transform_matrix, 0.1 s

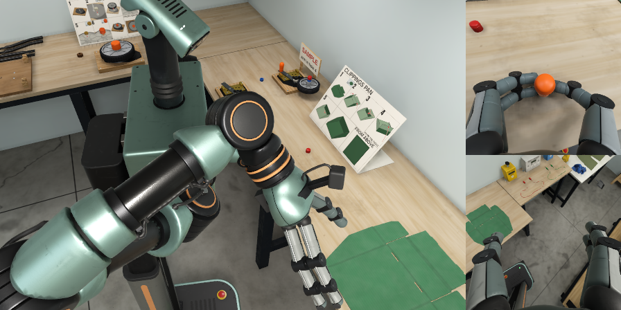R 276 -415 1569, 52 -44 -73, -47 -86 19, 126, tips 0 -75 146, 12 74 147, -12 74 147. L 457 308 880, 77 -3 -64, -4 -100 0, 18, tips 0 20 129, 12 -15 130, -12 -15 130. Base. Camera 103 -652 2032, 9 69 -71, 99 -14 0
right matrix: 0.715 -0.470 0.517 0.276 -0.246 -0.862 -0.444 -0.415 0.654 0.190 -0.732 1.569; gripper: 0.126; thumb: 0.000 -0.075 0.146; index: 0.012 0.074 0.147; middle: -0.012 0.074 0.147
left matrix: 0.635 -0.038 0.771 0.457 -0.022 -0.999 -0.031 0.308 0.772 0.003 -0.636 0.880; gripper: 0.018; thumb: 0.000 0.020 0.129; index: 0.012 -0.015 0.130; middle: -0.012 -0.015 0.130
base: 0.000 0.000 0.000

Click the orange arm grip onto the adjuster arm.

right matrix: 0.716 -0.470 0.517 0.276 -0.246 -0.862 -0.443 -0.415 0.653 0.190 -0.733 1.569
left matrix: 0.635 -0.038 0.772 0.458 -0.022 -0.999 -0.031 0.307 0.772 0.003 -0.635 0.894; gripper: 0.002; thumb: 0.000 0.013 0.126; index: 0.012 -0.008 0.127; middle: -0.012 -0.008 0.127
